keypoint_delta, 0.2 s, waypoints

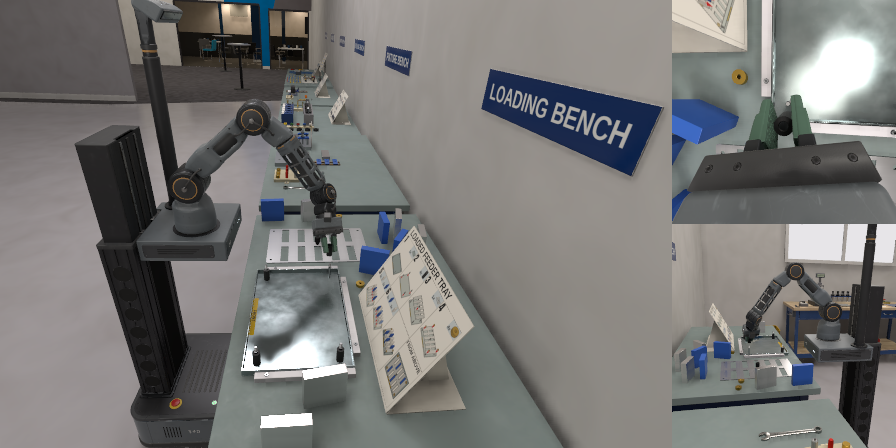R 9 662 1053, 16 80 -58, -96 0 -27, 19. Base. Camera 779, 2 47 88, 100 -4 0

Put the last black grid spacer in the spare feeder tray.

R503513488481500494518500505 B500500500
